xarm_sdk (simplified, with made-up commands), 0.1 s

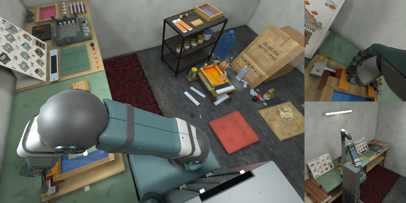R 211 578 81, 0 8 -100, 30 95 8, 26, tips 15 25 124, 24 66 125, 6 65 125. Base. Camera 2 150 766, 47 -18 -87, -35 -94 0
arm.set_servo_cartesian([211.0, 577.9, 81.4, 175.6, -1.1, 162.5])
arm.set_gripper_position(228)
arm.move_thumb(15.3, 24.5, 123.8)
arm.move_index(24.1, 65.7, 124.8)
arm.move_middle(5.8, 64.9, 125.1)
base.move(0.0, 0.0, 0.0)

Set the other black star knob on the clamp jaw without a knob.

arm.set_servo_cartesian([210.4, 577.8, 80.3, 175.4, -1.1, 162.5])
arm.set_gripper_position(94)
arm.move_thumb(15.4, 31.9, 122.2)
arm.move_index(23.4, 63.5, 124.6)
arm.move_middle(5.8, 61.2, 123.9)
